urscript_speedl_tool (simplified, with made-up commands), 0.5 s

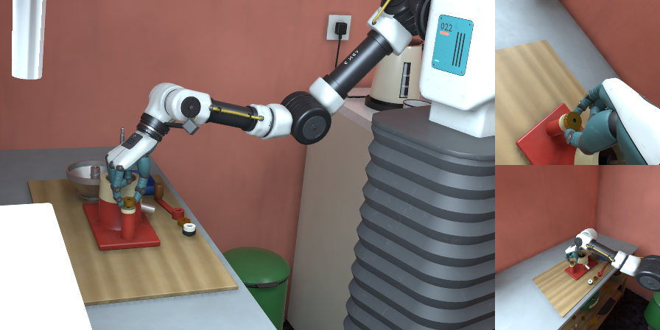R -197 604 1449, 0 100 0, -74 0 -67, 13, tips 15 28 124, 15 66 125, 7 45 63, -10 43 57, -22 41 51. Base. Camera 714, 3 33 94, 100 -8 0

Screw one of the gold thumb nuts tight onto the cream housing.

speedl(in_tool([0.001, 0.000, 0.001, 0.01, -0.01, 1.88]), a=5)
rq_move(255)
set_thumb([0.003, 0.020, -0.006])
set_index([0.002, -0.018, -0.006])
set_middle([0.000, 0.000, -0.002])
set_ring([0.000, 0.000, 0.000])
set_little([-0.001, 0.002, -0.002])
set_base([0.000, 0.000, 0.000])
